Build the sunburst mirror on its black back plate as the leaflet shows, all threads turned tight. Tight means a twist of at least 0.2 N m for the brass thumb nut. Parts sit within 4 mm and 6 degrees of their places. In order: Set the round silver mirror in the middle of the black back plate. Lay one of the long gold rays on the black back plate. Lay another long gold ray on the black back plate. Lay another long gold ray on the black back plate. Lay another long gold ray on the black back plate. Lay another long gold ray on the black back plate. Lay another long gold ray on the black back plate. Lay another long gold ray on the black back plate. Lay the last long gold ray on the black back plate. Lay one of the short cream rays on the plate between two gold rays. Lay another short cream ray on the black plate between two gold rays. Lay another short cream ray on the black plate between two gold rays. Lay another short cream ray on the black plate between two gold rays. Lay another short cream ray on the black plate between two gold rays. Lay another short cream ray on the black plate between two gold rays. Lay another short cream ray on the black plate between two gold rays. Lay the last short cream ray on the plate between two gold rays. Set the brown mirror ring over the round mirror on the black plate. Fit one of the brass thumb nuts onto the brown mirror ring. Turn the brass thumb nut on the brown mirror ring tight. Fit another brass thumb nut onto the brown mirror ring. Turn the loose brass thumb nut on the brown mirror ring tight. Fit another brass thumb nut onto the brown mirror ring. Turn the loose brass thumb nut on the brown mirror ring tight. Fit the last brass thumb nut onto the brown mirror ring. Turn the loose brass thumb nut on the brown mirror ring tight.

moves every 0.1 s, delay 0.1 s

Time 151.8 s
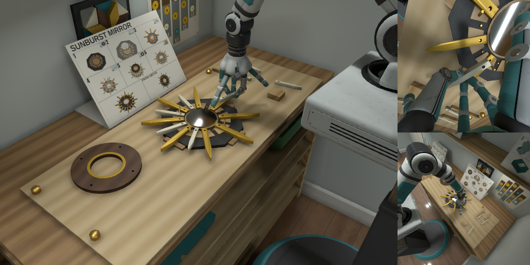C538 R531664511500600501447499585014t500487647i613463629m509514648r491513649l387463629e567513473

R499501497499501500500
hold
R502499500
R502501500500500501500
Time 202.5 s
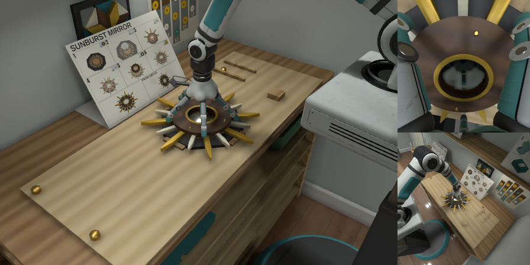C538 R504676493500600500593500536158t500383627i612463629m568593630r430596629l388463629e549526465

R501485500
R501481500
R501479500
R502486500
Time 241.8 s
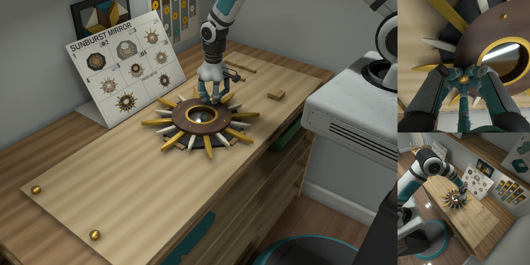C538 R513670512500600500402500520020t500483647i517494647m510514647r489515646l482496647e557523473

R501499500500551500500
R501499500500551500500
R502499500500552501500
R502499500500552501500
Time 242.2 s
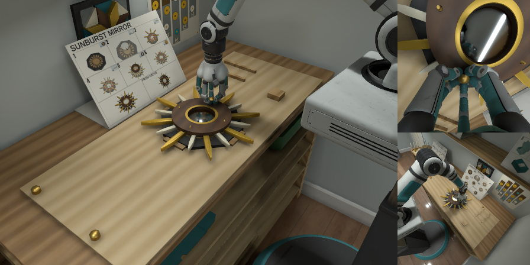C538 R513670512500600500445500584020t500483647i516494647m510514647r489515647l482496647e557523473

R502499500500551500500
R502499500500551500500
R502499500500551501500i484507491m491486491l517501491
R502499500500552501500
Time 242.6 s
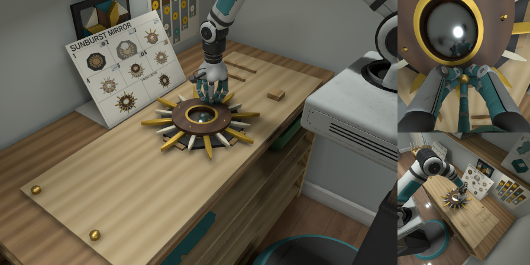C538 R513670512500600500520500598020t500483647i517494647m511514647r489515646l483496647e557523474

R502499500500552500500
R502499500500551500500
R502500500500551500500
R502500500500552500500i484508491m490487491r507487492l518500491
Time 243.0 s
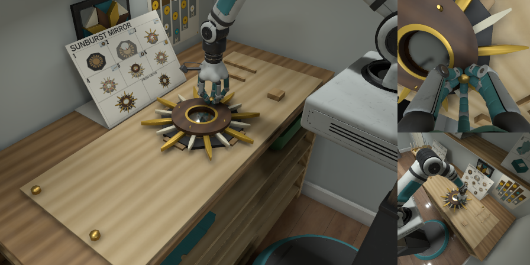C538 R513670513499600500583500555020t500483647i517494647m511514647r490515646l483496647e557523474

R502499500500552500500
R501499500500551500500
R501500500499551500500
R501500500499536500500
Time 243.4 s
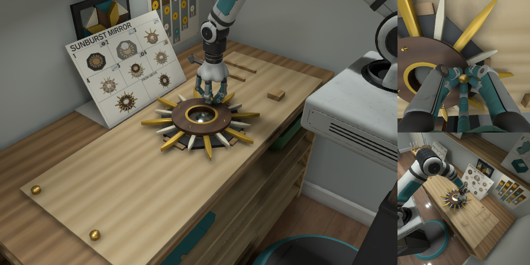C538 R513670513500600501598501481020t500483647i517494647m511514647r489515646l483495647e557523473

R501499500500515500500
hold
hold
R501499500i485506491m491488492r506488492l515501492
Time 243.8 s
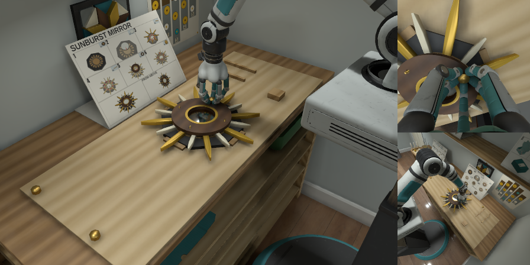C538 R513670513500600500587501450020t500483647i517495647m511514647r489515646l483495647e557523474

R501499500500499500500t500505498i493503497m496494497r503494497l507500497
R501499500500497500500t500499500i500499500m500500501r500501500l500500501
R501499500500495500500i501500500m501500500l499500500
R501500500500488500500m501500500r500501500
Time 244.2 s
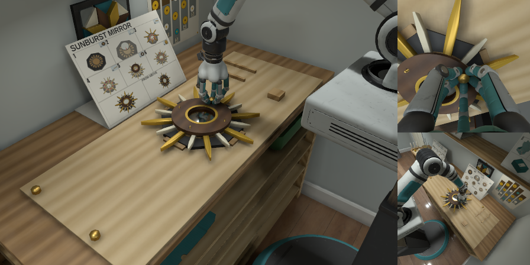C538 R513670513500600500588500453022t500481647i519494648m511515647r488516647l482495648e557523474

R501500500500479500500t500500499i501500499m501500499l499500499
R501500500500468500500t500498499i501499499m502501499r499501499l498500499
R501500500500458500500t500494499i506497499m505504499r497504499l494499499
R501499500500452500500t500490500i508497500m507507500r494508500l491497500
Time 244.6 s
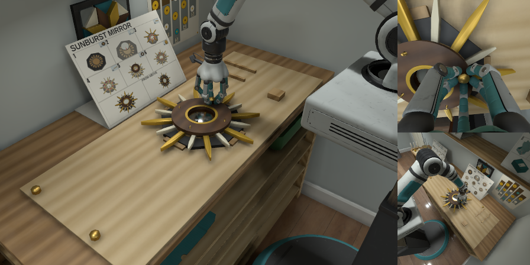C538 R513670512500600500598500482025t500480647i520494647m511517647r488517647l481494647e557523474

R501499500500449501500t500494500i507497499m505506500r496506500l493498500
R501499500500448501500i504497499m502503500r498502500l497499500
R502499499500448500500m500501500
R501499498500447500500i497496499
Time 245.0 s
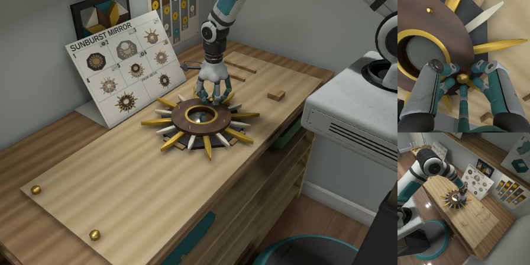C538 R514670513499600500578500562040t500472646i532497647m517522646r483523646l473492646e557523474

R500499498500447500500i495493499m499500500
R501498500500448500500i497499500
R502499500500448500500
R502499500500447500500
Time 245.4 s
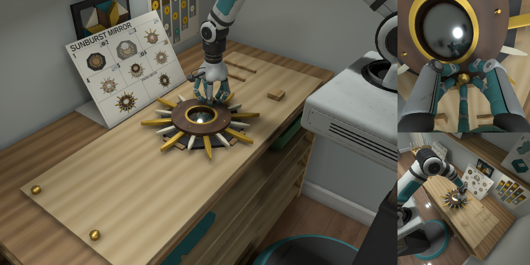C538 R513670512500600500510500600040t500472646i527490646m516523646r483522646l473492646e557523474

R501499500500447500500i499501500
R501499500500448500500
R501499500501448500500
R501499500501448500500
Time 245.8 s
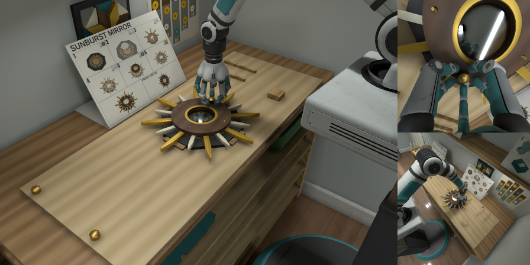C538 R513670512500600500435500576040t500472646i526491646m516522646r483522646l473492646e557523474

R501499500500448500500
R502499500500447500500
R502499500500447500500
R501498500500448500500
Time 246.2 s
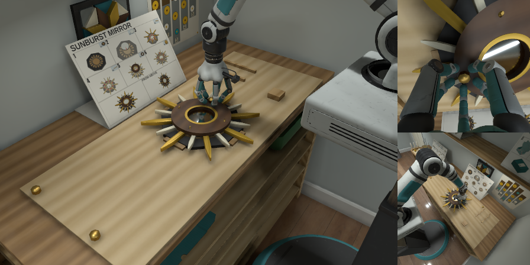C538 R513670512499600500400499506040t500472646i526491646m516522646r483522646l473492646e558523474

R501499500500448500500
R501499500501448500500
R501499500501448500500
R501499500500447500500
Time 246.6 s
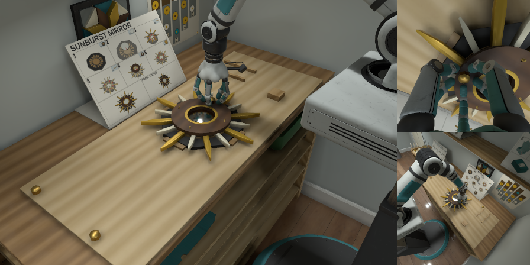C538 R513669513499600501426500433040t500472646i526491646m516522646r483522646l473492646e558523474

R501499500500447499500
R501499500501448500500
R501499500500448500500
R502498500500448500500
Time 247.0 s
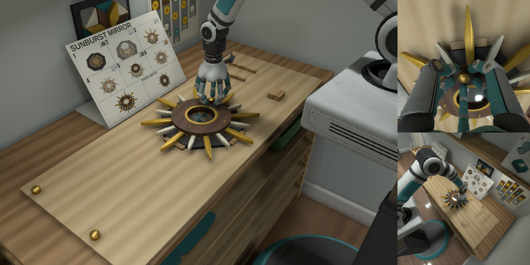C538 R513669513500600501487500401040t500472646i526491646m516522646r483522646l473492646e557523473

R501499500500451500500
R501499500500470500500
R501499500500490500500
hold
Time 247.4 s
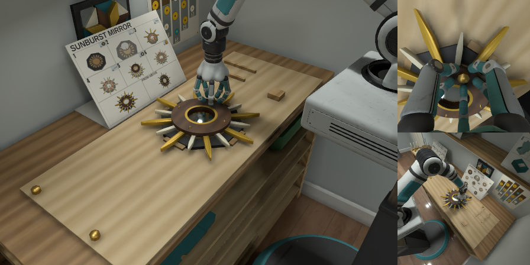C538 R513669512500600500551500414040t500472646i526491646m516522646r483522646l473492646e557523473

hold
Rt500501500m500499500l501500500
Rt500504500i497501500m498496500r503497500l504501500
R502499500500501501500
Rt500504500i496501500m497497500l504501500
R501499500500502500500t500504500i496501500m497497500r502497500l504501500
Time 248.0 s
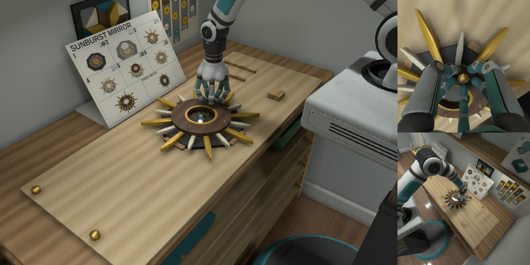C538 R513669513499600500550501414033t500476646i524492646m515519646r486520646l477493646e558523474

R501500499500504500500t500504500i496501500m497496500r502497500l504501500
R501500499500509500500t500504500i496502500m497496500r502497500l504501500
R501499500500517500500t500504500i496502500m497496500r502497500l504501500
R501499500500529500500t500502500i496502500m499498500r503497500l505501500
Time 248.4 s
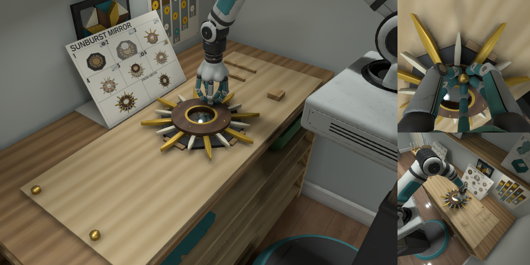C538 R513669512500600500541501409025t500480646i520493646m512516647r488517646l481494647e558523473

R502500500500540500500t500499500i496501500m500500499r501498500l500499500
R502501500500546500500t500504498i495502497m495494496r503495497l506502497
R501501500500549500500t500513493i484506490m487484489r510485490l518505489
R501501500500549501500t500521488i474509481m481476481r517477481l529509480
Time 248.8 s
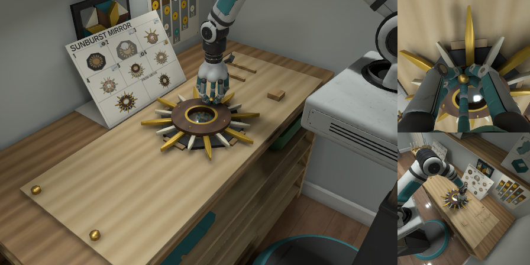C538 R514670512500600501480500402022t500482646i517494646m512514646r489516646l481495647e557523473

R501500500500549501500t500522486i472510478m480475477r518475478l531509477
R501499501500549500500i472509479m480476478r517476479l531507478
R501499501500549500500i473509480m479477479l531505479
R501499501500549501500t500520487m478478479
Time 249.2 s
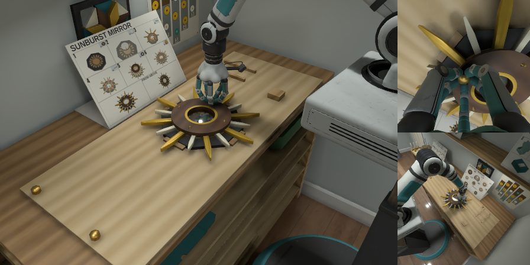C538 R513670512500600501419500442018t500483645i516494645m513511645r491515645l483497645e557523474

R501499501500550501500m477479479l531504479
R501499501499550500500
R501499501499549500500
R502499501500549501500m476479478r515475480l531503479
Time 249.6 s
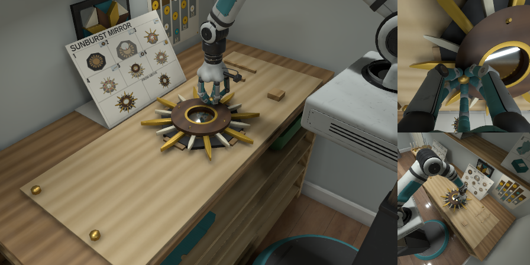C538 R513670512500600500401500513018t500483645i516494645m513511645r491515645l483497645e557524474

R502499501501550501500
R501499500500550500500i473510480l531502479
R501499500500550500500
R502499500500550501500m475480478l531501479
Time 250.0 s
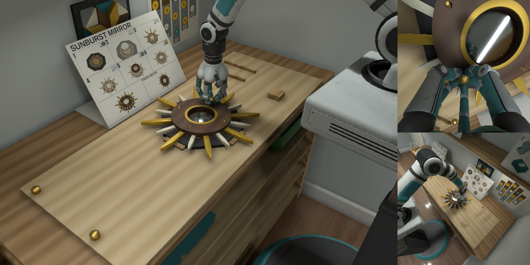C538 R513670512500600500436500577018t500483645i516494645m513511645r491515645l483497645e557524474

R502499500500549501500
R501499500500546501500i473513480m472482478r512474480l531500479
R501499501500542501500
R501499501500535500500t501520487i476516481m469485478r508470480l530499480
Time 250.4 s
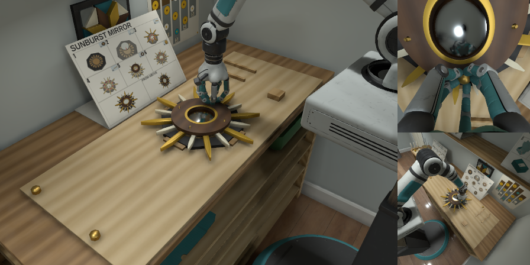C538 R513670512500600500501500600019t500484645i513490645m516508645r496518645l483498645e557524474

R502498501500526500500t501520487i478519481m468486478r506469480l532495480
R501498501501515501500t501520487i479520481r503468480l532492479
Rt501520487i480521481m467489478r502467480l533490479
Rt501520487i480522481m466490478r501467480l533489479
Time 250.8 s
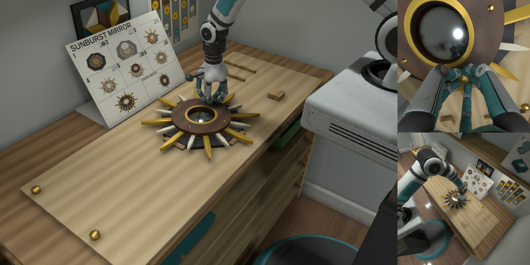C538 R513670512500600500532500595018t500484645i512490645m516506644r498518644l483500645e557524474

Rt501520487i480523481r501466480l533488479
Rt501520487i480523481m465490478r500466480l534487479
Rt502520487i481523481m465491478l534486478
Rt502520487i481524481r499465479l534486478
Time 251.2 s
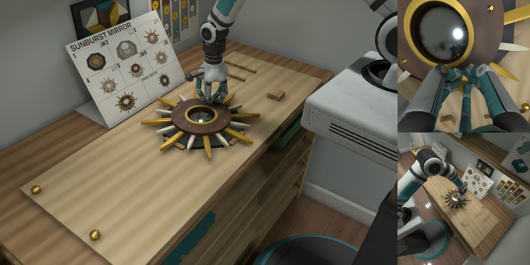C538 R513670512500600500531500595018t500484645i513491645m515507645r497518645l482499645e557524474

Rt502520487l535485478
Rt502520487i481524481m466491479r499465479
Rt502521487r500465479
Rt502521487i481523481l535487478
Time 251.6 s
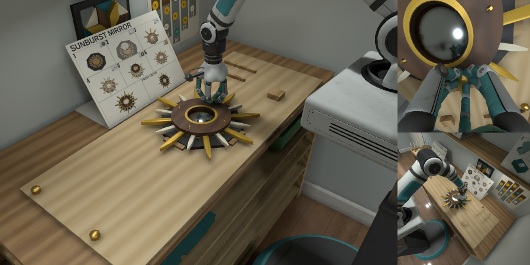C538 R513670512500600500531500595018t500484645i514494645m514508645r494517645l482497645e557524474

Rt502521487
Rt502519488i480517483m471488480r504468480l534493479
Rt501509495i491506494m485495493r502484492l517498492
Rt500500499i500499500m500500501r501500500l501500500
Rt500499500m500501500r499500500l499500500
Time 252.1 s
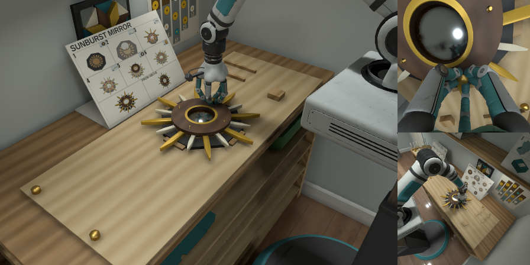C538 R513670512500600500531500595018t500483645i514494645m513509645r493517645l482496645e557524474

R502499500i500501500r499500500
R502499500500501500500t500500499i500502499m499502499
Rt500499499i501501499m500502499r498501499l499498500
Rt500497499i504501499m501504499r496502499l497497500
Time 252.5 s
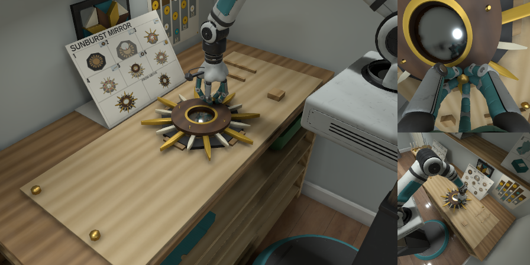C538 R513670512500600500532500595023t500480646i516493646m515510645r493519646l479497646e557523474

Rt500497500m501504500r496503500l496497500
Rt500498500r498502500
Rt500499501i502499501m501504501r499500501l500500501
Rt500499501i503499501m499504501r498499501l500499501
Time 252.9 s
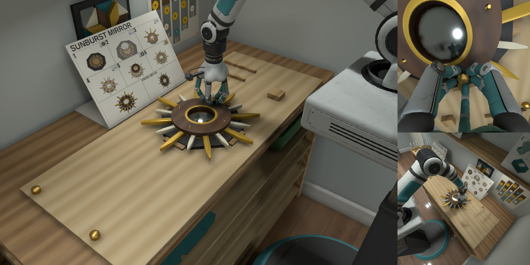C538 R514670512500600500533500594029t500477645i520494645m516514645r490521645l476494646e557523474

Rt500499501m499504501r497499501
R501491500500499500500m499503501
R501479499500496500500l500499500
R495475488500489500500t500499500l500499500
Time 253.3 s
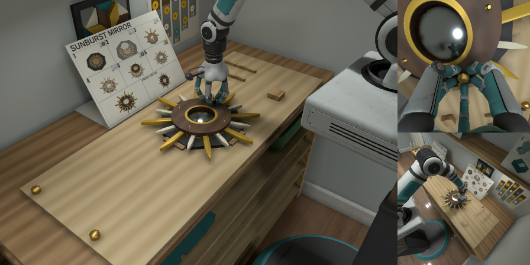C538 R514669512500600500532500595032t500476646i522493646m515518646r487520646l476493647e558522473

R486477472500480500500i501500501m500501500r499500500
R479485461500473500500m500501500
R476493455500469500500
R475497453500467500500m500501500
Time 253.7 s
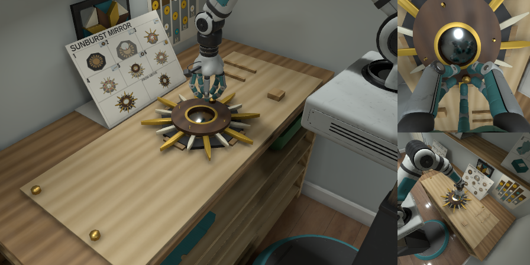C538 R508659502500600501505499600033t500475646i523492647m515519646r486520646l477493647e558516465

R475498453500467500500
R475499453499467500500
R475499453499467500500r499500500
R476499453499468501500
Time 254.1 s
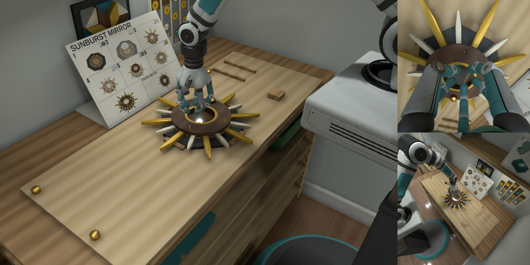C538 R498659484500600501461499592034t500475646i524492647m515520646r486520646l477493647e552515454

R476499453499468501500
R476499453500467500500
R475499453500467500500
R475499453499468500500
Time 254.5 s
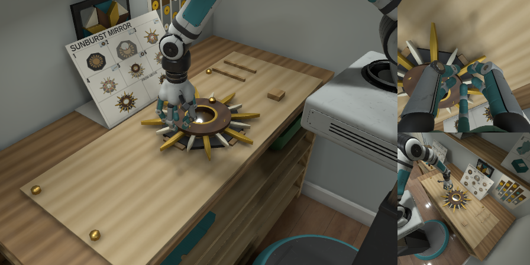C538 R485659460500600501418500557034t500475646i524492647m515520646r485520646l477493647e546516443

R475499453499468500500
R476499453500468500500
R476499453500467501500
R476499453499467501500
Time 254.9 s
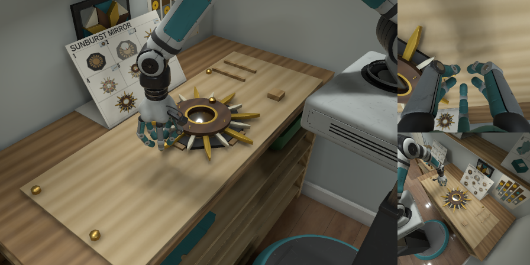C538 R473659439500600501401500510034t500475646i524492647m515520646r485520646l477493647e541520432

R475498454499468500500
R475499454500468500500
R475499453500467501500
R476499453499467501500
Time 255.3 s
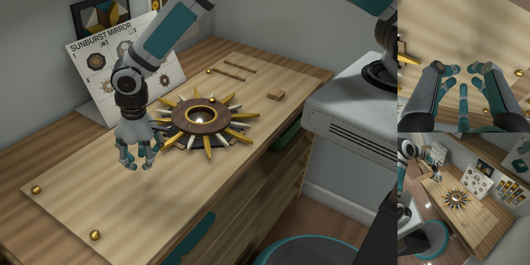C538 R461659418500600501408501461034t500475646i524492647m515520646r485520646l477493647e537527421

R476500453499468500500
R476502453500468500500
R476505453500467501500
R476510456499468501500
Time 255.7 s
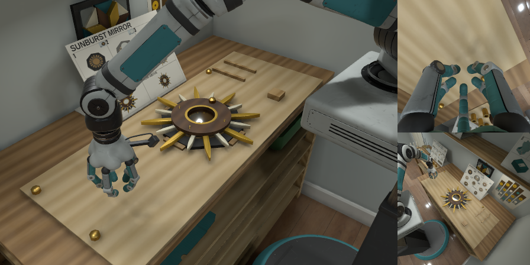C538 R450660397501600500438501421034t500475646i524492647m515520646r485520646l477493647e532538411

R478515459499469500500
R484519469500473501500
R492522481500479501500
R497515492499488501500
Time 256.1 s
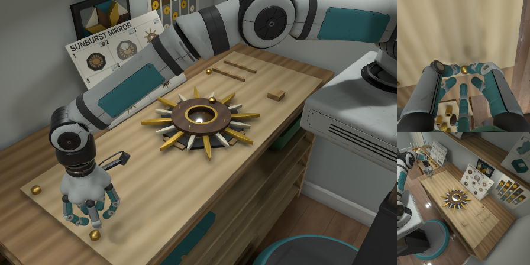C538 R440666380501600501480501402034t500475646i524492647m515520646r485520646l477493647e528556402

R500506498499496501500
hold
hold
R501504501
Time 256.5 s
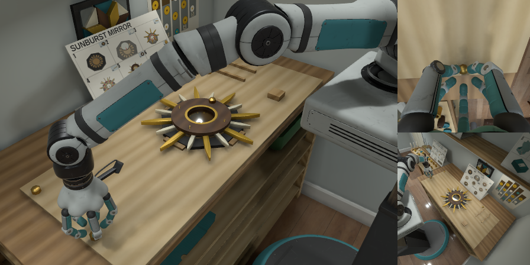C538 R439671377500600500491500400034t500475646i524492647m515520646r485520646l477493647e528562402

R501510501
R501514501
R501514500
R502511500
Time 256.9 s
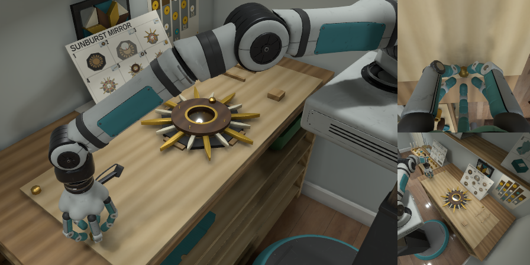C538 R439675378500600500491500400034t500475646i524492647m515520646r485520646l477493647e527566402

R502507500
hold
hold
hold
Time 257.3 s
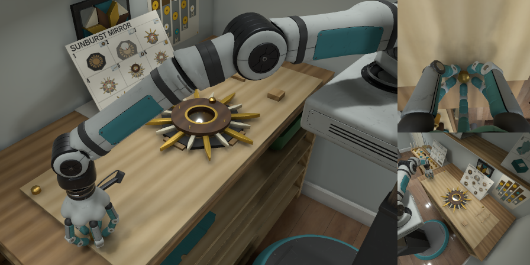C538 R439679378500600500491500400034t500475646i524492647m515520646r485520646l477493647e527569402

hold
Rt500501500i498501500m499499500r501499500l502500500
Rt500504500i495502500m497497500r503497500l505501500
Ri495502500
Rt500504500i494502500m497496500r503496500l505502500
Rt500504500i494502499m497496500r503496500l505502500
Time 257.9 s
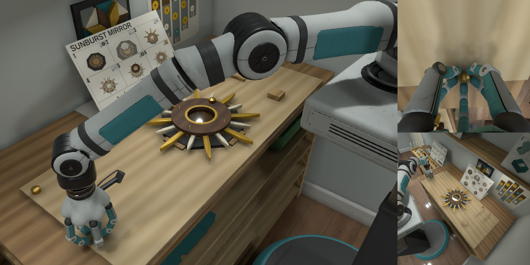C538 R439679378500600500491500400027t500479646i520494647m513517646r488517646l481493647e527569402

Rt500504500i499500499m497496500r503496500l503501500
Rt500501500i497501499m500499500r500499500
Rt500504498i491503496m496495497r504495497l508502496
Rt500508495i485505492m493490493r507490493l513504492
Rt500511494i482505490m490487491r509487491l517506490
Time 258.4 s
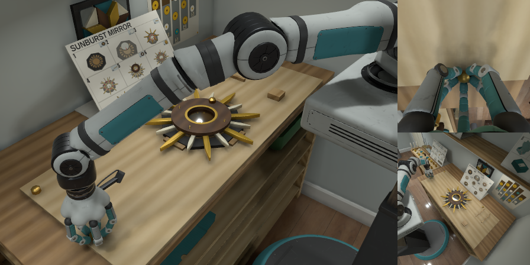C538 R439679378500600500491500400023t500481647i519494648m511515647r489515647l482494647e527569402

Rl516505491
Rm491488492l515505492
Rt500509495i483506491
Rl515504492
R502496501500499500500
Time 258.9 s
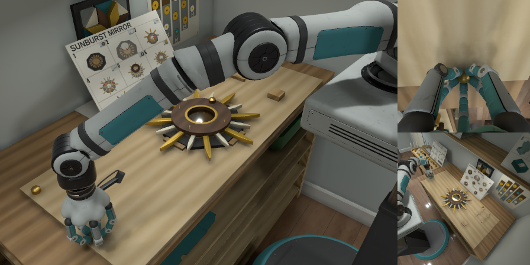C538 R439679378500600500491500400020t500482646i517494647m511515646r489514646l483495646e527569402

R504488504500497500500
R507478510500494500500
R514474522500490500500
R521476534500488500500
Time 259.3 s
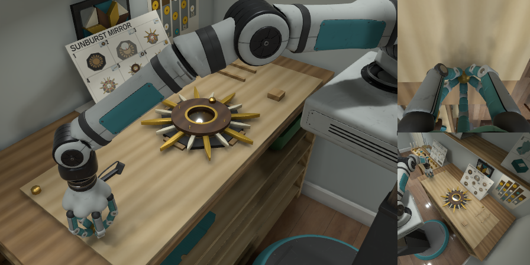C538 R441673381500600500498500400020t500482646i517494647m511515646r489514646l483495646e527563402

R525482542500487500500
R527488545501487500500
R528493545501487500500i484506490r510489492
R528495545500487500500
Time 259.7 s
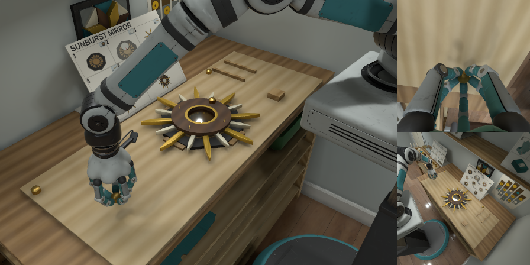C538 R450667397499600500515500401020t500482646i517494647m511515646r489514646l483495646e530542411

R528496546500486499500
R528497546501486499500
R527499546501487500500
R527499546500487500500
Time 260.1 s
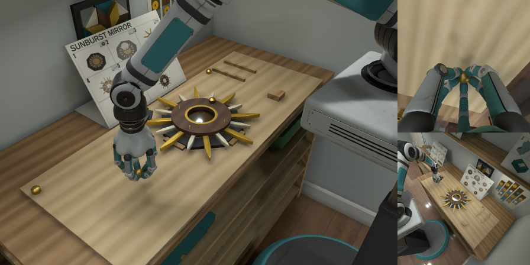C538 R463666420500600500538500408020t500482646i517494647m511515646r490515646l483495646e534531421

R528498546500486500500
R528498546501486500500i484507491m492487492
R528499545501487500500
R528499545500487499500
